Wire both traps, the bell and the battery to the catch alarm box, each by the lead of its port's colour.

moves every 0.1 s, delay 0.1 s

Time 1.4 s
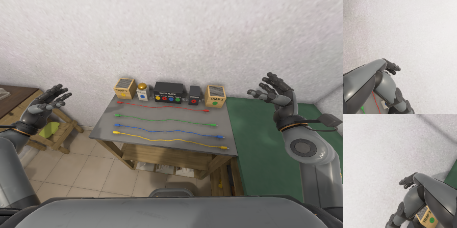C553 R574565330436492577577497564096t517487622i529606624m506607625r482607621e582611200 L392579331581483556555489417096t517513622i529394624m506393625r482393621e418620217

hold
Lm500502500
Lm500519499r501511502
Lm500544486r504542495
Li500501500m500555464r505563468
Lm500542457r504552450
Lm500519469r501524456
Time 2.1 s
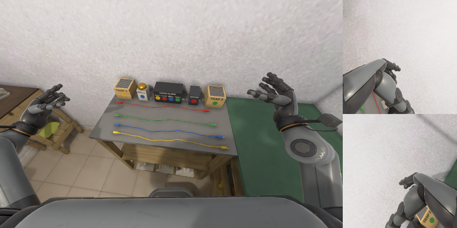C553 R574565330436492577577497564096t517487622i529606624m506607625r482607621e582611200 L392579331581483556555489417076t517513622i529395624m506446601r487449604e418620217

hold
Lm500501494r500501493
Lm500500495r500499495
Rm500498500 Lr500499496
Rm500481499r501490501
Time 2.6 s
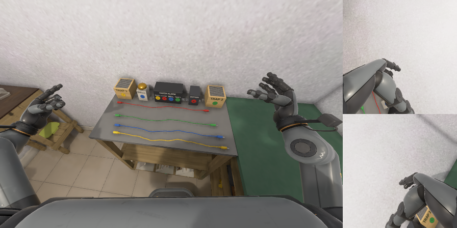C553 R574565330436492577577497564096t517487622i529606624m506607625r482607621e582611200 L392579331581483556555489417071t517513622i529395624m506456576r487460568e418620217

Rm500456486r504458495
Ri500499500m500445464r505437468
Rm500458457r504448448
Rm500481469r501476454
hold
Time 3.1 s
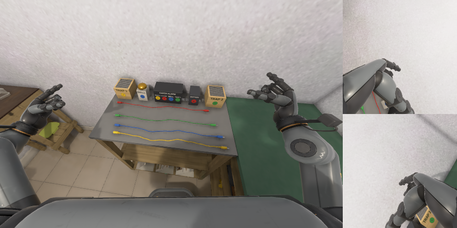C553 R574565330436492577577497564072t517487622i529605624m506546586r487540581e582611200 L392579331581483556555489417071t517513622i529395624m506456575r487460567e418620217

Rm500499494r500500492
Ri500499501m500500495 Li500501501
R500501501500498505500t500506502i499489502 L501503504499500503500t500494502i499511502
R499503503499495512500t500511502i499485502 L503509511498500507500t500489502i499515502
R498505506499492520500t500512501i499488500 L505514518497501510500t500488501i499512500
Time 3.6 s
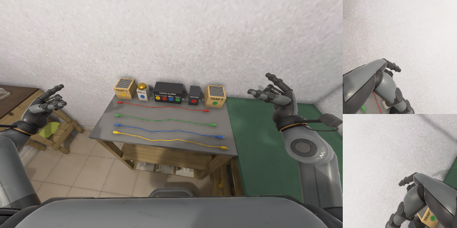C553 R574565331435488575576501565065t517490623i528598625m506544575r487540567e582611200 L393580332581487556556490417065t517510623i528402625m506456575r487460567e418620217

R497506508499490527500t500506500i500497499 L505516522496501512500t500494500i500503499
R497508508498489530500t500503500i500499500 L505517523496501514500t500497500i500501500
R497508507498489530500i500498500r500501500 L505517523496501515500i500502500
R497509507498489530500t500507501i499492501m500500499r500501499 L505517522495501516500t500493501i499508501m500500499r500500499
R497511508498488530500t500502500i500499500m500500501r500501500 L505517521495501516500t500498500i500501500m500500501r500501500
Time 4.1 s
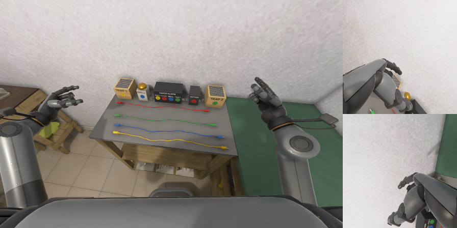C553 R572567333435459564554534577051t517499624i528590625m506544575r487540567e579615204 L395589343583508555555498416051t517501624i528410625m506456575r487460567e411618222

R497511509497488530500t500505500i500495500m500500499 L505515520496502516500t500495500i500505500m500500499r500500499
R497511509497488530500t500514500i499486499m500500497r500500497 L504514518496502516500t500486500i499514499m500500497r500500498
R496511508497488529500t499500500i500501500m500499500r500499500e492505508 L503513517496502516500t499500500i500499500m500499500r500500501
R496512508496488529500i501508500m500500501e498503506 L503513516497502516500i501492500m500500501
R496512508495487529500t500492499m500500502r500500502e497503506 L503512515497502516500t500508499m500500502
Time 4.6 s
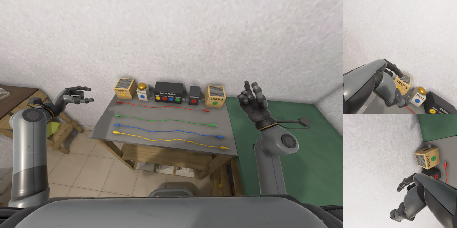C553 R571573338456427553502558581037t517508624i527582625m506543574r487540565e571620210 L398600354577540549550508414038t517491624i527418625m506456573r487460566e403615229

R496512508496486529500e500502505 L503512515497502516500
R495512508496487529500e502501505 L502512515497503516500
R495512508495486529500e498503506 L502512514497503516500
R495511507494486528500e496503506 L502511513497502516500
R495512507494486528500e497502506 L502510512497503516500
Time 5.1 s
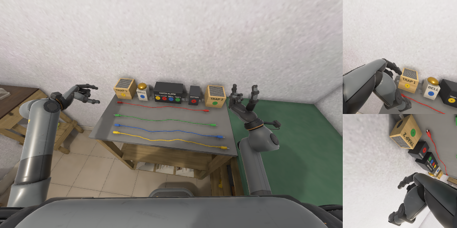C553 R569578343487416553449551569047t517503623i527590625m506544575r487540567e570621213 L398607362563565542542517411047t517497623i527410625m506456575r487460567e398611236

R494512507494485528500 L502510512497503516500
R494512507493485527500 L502510512498503516500
R495512507493485527500 L501511511498503516500
R495512507492485527500 L501510510498504516500
R494511507491485527500 L502509510497504516500
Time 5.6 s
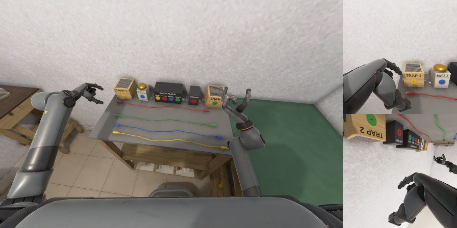C553 R567585347513424564412521543047t517503623i527590625m506544575r487540567e569622216 L399614368543583535529524407047t517497623i527410625m506456575r487460567e394607243

R494512507491485527500 L502509510498504516500
R495512507490485527500 L502509509498504516500
R495512507488485526500 L502510509498504516500
R495513507487485525500 L502509509498504516500
R495513507486486525500 L502509508498504515500
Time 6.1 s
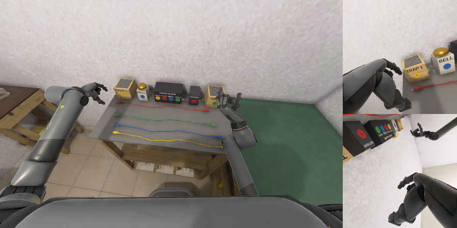C553 R565593351524450583403479515047t517503623i527590625m506544575r487540567e571622218 L399620373518594529514526405047t517497623i527410625m506456575r487460567e392604249

R495513507485486525500 L502508508498504515500
R495513507483487524500 L502508507498504516500
R496514508481488523500 L502508507498505516500
R496516508479490521500 L502509507498505515500
R496518508477492520500 L502509507499505515500
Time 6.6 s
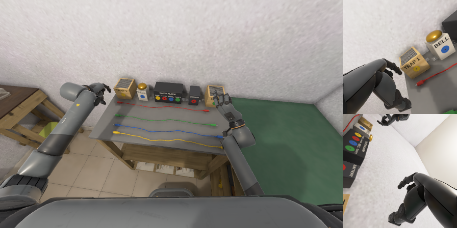C553 R562602356515490598420441506047t517503623i527590625m506544575r487540567e578621219 L399624378491597524498524403047t517497623i527410625m506456575r487460567e391601255

R496520508474494518500 L503508506499506516500
R496520508472497514500 L503508505498506515500
R496521509470501510500 L503509505498505515500
R496522509470505506500 L503508506498505515500
R496522508470509501500 L502509506498506515500
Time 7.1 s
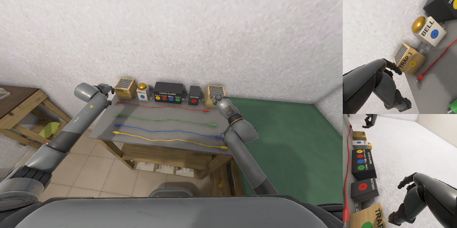C553 R559615361506543590437432537047t517503623i527590625m506544575r487540567e588617222 L399629381466591523481518403047t517497623i527410625m506456575r487460567e391600259

R497521508470512495500 L502508505498506516500
R497520507472514491500e485511533 L503509504498506515500
R497519506474516488500e477513537 L504508505498506514500
R496519505477518485500e474510541 L503508504498506514500
R497518505481519483500 L503507503498505513500
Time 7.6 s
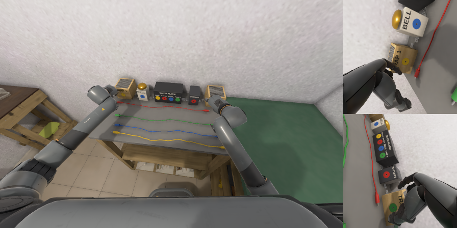C553 R558628365534578552447470580048t517503623i527590625m506544575r487540567e583621237 L400633384444579525466506406047t517497623i527410625m506456575r487460567e393599264

R497516505484518483500 L502507502498504511500
R497514504488516483500 L503506502498504510500
R497512503492515483500 L503505502498504509500
R498510502495513485500 L502504502499504508500
R498508502497510488500 L502504501499503506500
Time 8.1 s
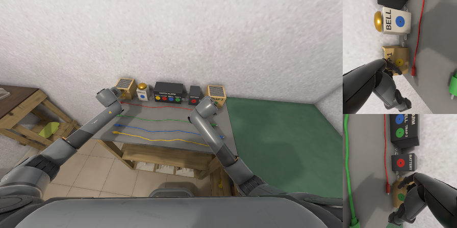C553 R558635366569570518472503596048t517503623i527590625m506544575r487540567e571622256 L401636385431567528459495409047t517497623i527410625m506456575r487460567e394599266

R499505501498506492500 L501502500499502504500
hold
R500500500
L501499500
hold
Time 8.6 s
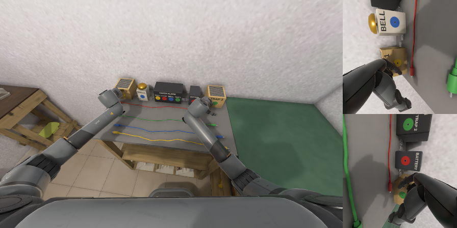C553 R557637366576564511480508598048t517503623i527590625m506544575r487540567e567621261 L402637385428564529457492410047t517497623i527410625m506456575r487460567e394599267

hold
R500509504 L504512501
R501518508 L508522501
R501518507 L507522502
R501513503 L503516502
R500507498 L500508498
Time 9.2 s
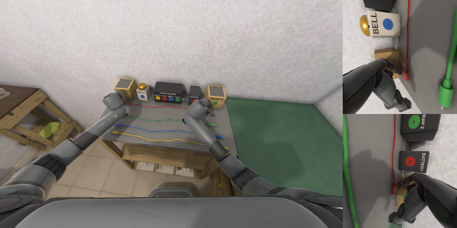C553 R558642368576564511480508598048t517503623i527590625m506544575r487540567e567621262 L404643386429564529457492410047t517497623i527410625m506456575r487460567e398602268

R499503494 L499502494
R499501490 L498500490
R499501486 L498500486
R498500484 L498500484
R498499484500501500500 L498499484500499500500t500499498i500502497
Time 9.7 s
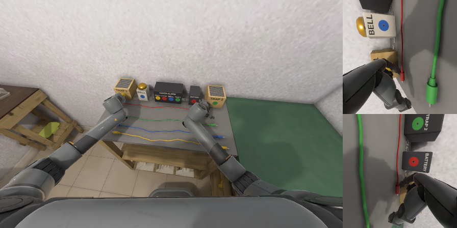C553 R557644365576564511480507598048t517503623i528591625m506544575r487540567e567622259 L404646382429564529456493410048t517497623i527410625m506456575r487460567e396603264

R499495489501504500500 L499494490502496500500t500494493i499508490
R499490496503507500500t500501499i500498498 L500489497503492499500t500488485i499511485
R499490503504509500500t500506493i499493490 L501490503504490499500t500489486i499510487
R500493507504509500500t500512484i499489484 L503494506504490499500t500491491i499510493
R499495509505510500500t500511486i499490487e498495516 L503497508504490499500t500491497i499510498
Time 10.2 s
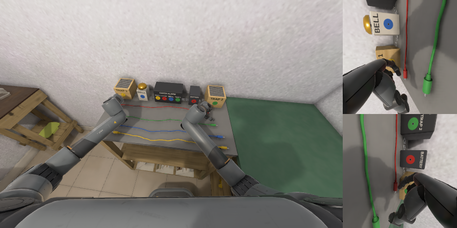C553 R556641360577564508487504599046t517504623i527588624m506544575r487540567e565623257 L403643378427564526464496407032t517487613i527421613m506456575r487460567e397604262

R499498510505510500500t500509491i499490493e502493519 L504498509504490499500t500489499i499505500
R500500510505509500500t500510497i499489498e499494518 L504500509504490499500t500496500i499505500
R499502510504509500500t500506499i499495500e497494517 L504502510505490498500i499504500
R499503510504510500500i499495500e498492519 L503503509505490498500t500501500
R499503509505510500500i499496500e495493516 L503504508504490499500t500499500
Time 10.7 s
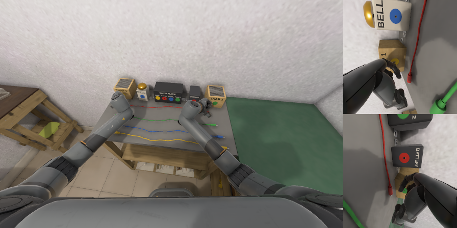C553 R556640366577564498507494600018t517522608i526569609m506544575r487540567e564620266 L405642383425564516484506401015t517476608i526433609m506456575r487460567e405607268

R499504506505509501500t500501500e493496511 L503504506504490499500t500498500
R498504504505509501500t500503500i500498500e495495511 L503504503504491499500t501496499i500504499m500500499r500500499
R499503505505509500500t500504500e497493514 L502503504505491499500t500498500i500499500m500500501
R501502506504508500500t500501499i500498499e495493513 L501503506504491499500i500499500m500500501
R501501505502505500500t501505498i500494497m500500498r500500498e496496507 L501502505502494499500m500500501
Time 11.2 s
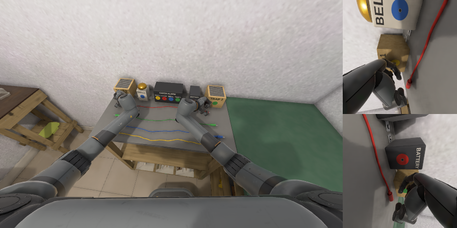C553 R555642369575565490525485596013t517525608i526565609m506544575r487540567e561616274 L406644386424565507503515401011t517473607i525436608m506456574r487460566e413608274

R500501502501502500500t500499500i500499500m500501500r500500499
Rt500504499i500498499m500500499r500500499 Lr500500501
Rt499500501i500504502m500500501r500500501
R500500499500498500500t500500501 L500500500
R499502494500493500500 L499502496i500498501
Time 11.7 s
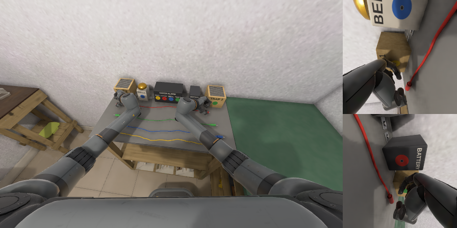C553 R555643370575565488529483594009t517528607i525563608m506544574r487540566e560615277 L407644387425566504509516402011t517473608i526435609m506456575r487460567e415608277

R498503489500487500500i500501500 L498506493500501500500
R498505492500483501500 L497510494
R499507498500484501500 L499512497i500501500
R500511502500490500500 L500511501
R501513505500496500500 L500509503
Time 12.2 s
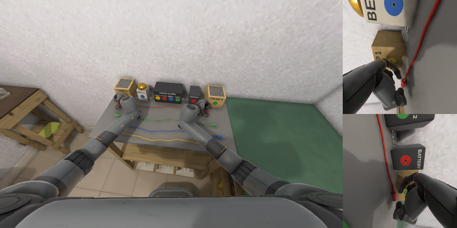C553 R554645368575566506507483598011t517527608i526565609m506544575r487540567e569619268 L406648385425566505508516402012t517473608i526434610m506456575r487460567e415609275

R500511506 L500506504
R500506506 L500504503
R500502504
R501502502 Li500498501
Ri500501501 Li500497501
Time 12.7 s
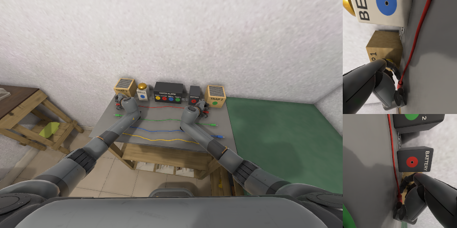C553 R554649371575566509503483598011t517527608i526565608m506544575r487540567e569618269 L406650386425565505508517402011t517473608i526436608m506456575r487460567e416609276

hold
Ri500502501 L500503501
L500502501i500497501
Li500497501
L500501501i500497501
Rt500503500i500499501 Lt500497500i500501501
Rt500505500i500496501 Lt500495500i499504501
hold
Rt500503500i500495500 Li499505500
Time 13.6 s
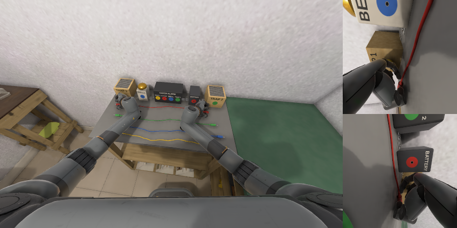C553 R554649371575566509503483598009t517528608i526564608m506544575r487540567e569618268 L406650386425566505508517402010t517472608i526434609m506456575r487460567e416609276

R501502499i500495500 Li499506500
Rt500501500i500495500 Lt500499500i499506500
Rt500498500i500499500 Lt500499500i499506500
Rt501503498i500496498m500500499r500500499 Lt500497499i499506499
Rt501508496i499493496m500500497r500500497 Lt501499499i500503498m500500499r500500499
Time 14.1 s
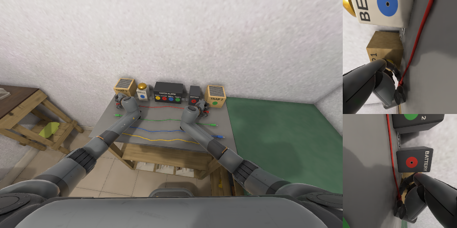C553 R554649371575566509503483598004t517531608i525559609m506544575r487540567e569618268 L406650386425566506508517402003t517468608i525442610m506456575r487460567e416609276

Rt501511495i499490494 Lt501494497i499506496m500500497r500500497
Rm500500497r500500497 Lt502490494i499510493
Rt502511495i499490495m500500497r500500497 Lt502489495m500500497r500500497
Rm500500497r500500497 L500502499t502488495i499512493m500500497r500500497
Rt503511495i499489495m500500497r500500497 Lm500500497r500500497
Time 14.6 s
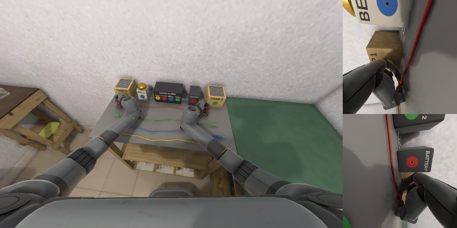C553 R555649371575566509503483598001t516533607i525557607m506544571r487541563e569618268 L406650386425566505508517402001t517467607i525443609m506456572r487460564e416609276

Rm500500497r500500497 Lm500500497r500500497
Lm500500497r500500497
Rt504511495m500500497r500501498
R500501499t504514494i499487493m500500497 L500501498t503486493i499515491m500500497r500499498
R500497495t506521488i499481487m500501498r500501499 L500495493500501500500t504479488i498521485m500500497
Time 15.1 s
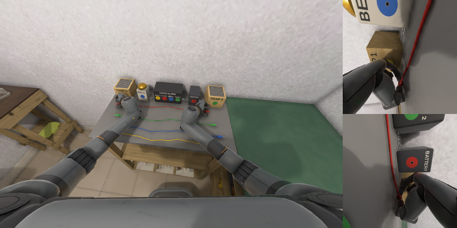C553 R554649371575566509503483598001t516533607i525557608m506544566r487541558e569618268 L406650386425566505508517402001t516467607i525443609m506456568r487460559e416609276

R499491490499499499500t506523487i499480486m500501499r500501499 L500488488501503500500t505477487i498522484m500500497r500499498
R497484484500494500500i499479486m500501499 L503481482502509500500t505480489i499520486m500499497r500499498
R495480480501489501500t505519490i498483489m500501498r500501498 L508480477503514499500t506484493i499516489r500499498e470500467
R495481478501486500500t505514493i499486492 L513481476505517499500t505488494i499513491m500499498
R493484478500485500500t505513493i499487492m500500499r500501499 L518485477506517498500t506485493i499516489r500499499
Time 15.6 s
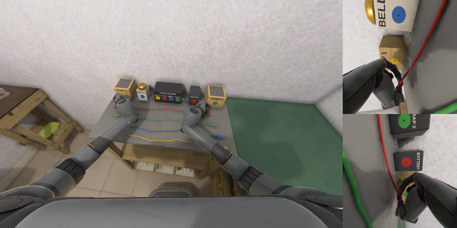C553 R553643364573566515495483598001t515533608i525557609m506545563r486542557e574619261 L408644379427566517495519402001t515466607i525443610m506455563r487458557e407610265

R492487480500486501500t506516492i499485491e524497479 L522489478506517497500t506483491i499518487
R492489481500486501500t505515492i499486491 L525491480506517497500t506480489i499520485m500500501r500499500
R492492483500485500500t505513494i499488493 L527493481506517497500t506478488i499521484
R491494484501485500500t504512494i499489493 L530494482506517497500t506476486i498523481
R491495486501486501500m500500501 L533496483504517497500
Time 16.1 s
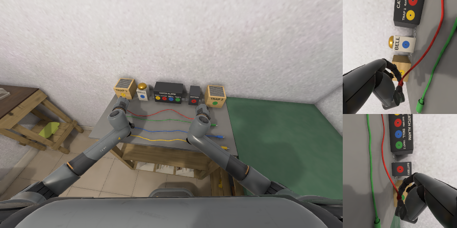C553 R549636354566566536467482593001t516533608i525557609m506545562r486543556e587618250 L421637368441566546465531412001t516467607i525443610m506455563r486457556e396608247

R491496489500486501500t504512494 L535498485503517497500e492494486
R491497492500485501500 L537499488502518497500e493494492
R490498494501485501500 L539499491502518498500e494495498
R491499498501485501500 L539500494501518500500e495495505
R492499501500485501500 L539500497499518501500t508479488i499522483
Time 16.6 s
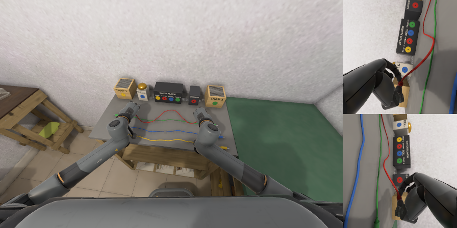C553 R543634349552566554443480580002t516533608i525557609m506546563r486543556e597613243 L442635361463565567440538429001t514466607i525443610m506455563r486457556e392606241

R494499505500485501500t505514493i499488492r500500501 L538500501498518502500t508477486i498523481
R494500508501485501500t505512494i499489493 L537501504498518503500
R494501512501486501500t505515492i499486491 L534501507498518504500
R496501516500485501500t504512494i499489493 L533500511498518505500
R497500520500485501500t505515492i499486491 L530500515498518505500
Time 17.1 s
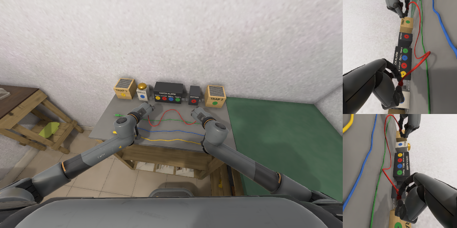C553 R538634352535566567423479560002t516533608i525557609m506546563r486543557e605606244 L463636362484565574418533453001t515466607i525443610m506455563r486457556e390601252

R498500524501485501500t505517491i499484490 L527500519499518504500
R500501528501485502500t506520489i499482488 L523500524499517504500
R501501531500486502500t506522487i499481486 L520501528500517504500
R503500533500487501500t506524486i498479484 L515500532500517502500
R504500531501488501500t507525485i499478483 L511500532500516500500
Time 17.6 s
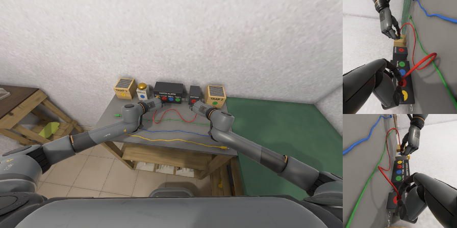C553 R536635366513566574410477536001t516533608i525556609m506546563r486543557e610596256 L478637373503565576404524483001t515466607i525443610m506455563r486457556e392590274

R503500518 L505499520500510500500
R501500505500498500500t507523486i498479484
Rt506519489i498482488m500500499r500500499 L500498499t508478488i498522482
Rt506515492i499486491m500500498r500500498 L500499498t508482490i499519485m500500499r500500499
Rt505512494i499488493m500500499r500500499 Lt507486494i499515489m500500498r500499499
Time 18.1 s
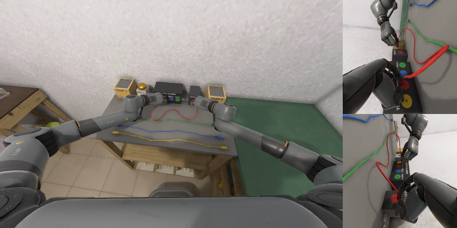C553 R537635375505565576406477526001t516533608i525556609m506546563r486543556e611590264 L482637382514566574403523498001t515466607i525443610m506455563r486457556e396585283

Lt506489495i499513491m500500499
Rm500500501 L500501501
R499500500 Lm500500501r500501501
hold
R500500500
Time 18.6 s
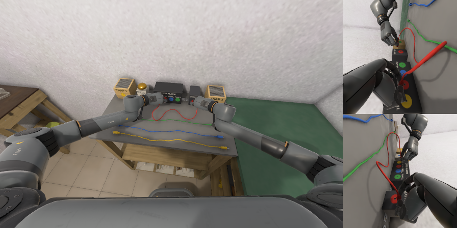C553 R537635375505565576406477526002t516533608i525556609m506545562r486543555e611591264 L482637382514566574403523497002t518467608i525444610m506455562r486456555e396585283

hold
hold
R494507501499497500500 L506506499500502500500
R488514503498494500500 L512512499500504500500
R488513506499494501500 L512513502500505500500
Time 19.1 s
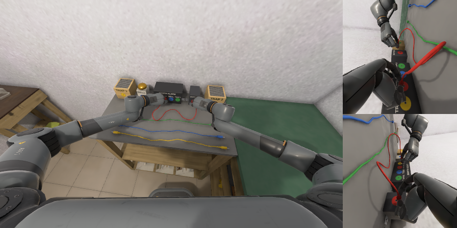C553 R535637375502566575405477523002t516533608i525556609m506546563r486543555e611591265 L483639382515566574403523500002t518468608i525444610m506455563r486457556e397586284

R492509506499495501500 L509508504500504500500
R496505506 L506504505
R500501506 L502500505500501500500
R501499505 L501499505
R501499505 L500500505
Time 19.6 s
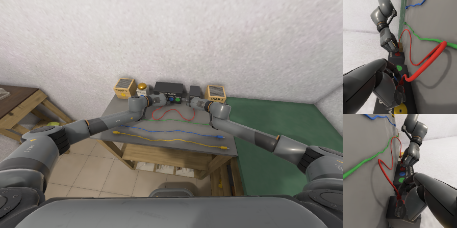C553 R532641378497567574404477518002t516533608i525556609m506546563r486543555e608590271 L487642384519566573403523504002t518468608i525444610m506455563r486457556e401587287

R501500505 L500500505
R500500504 L501499504t502487494i499512492
R500500503t505515492i499486491r500500501 L501500504t502486493i499513491
Rt505518490i499484489 Lt502484492i499515490
Rt505520489i499482487 Lt503481491i499517488
